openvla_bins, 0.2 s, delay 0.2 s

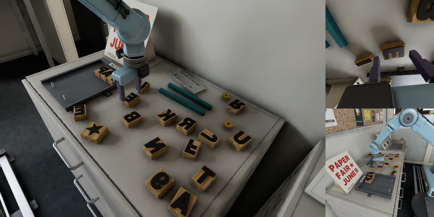R -84 -69 654, -2 75 67, -62 51 -59, 61. Base. Camera 434, 2 -74 -67

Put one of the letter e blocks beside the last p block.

126 135 132 129 128 127 214 128 128 128
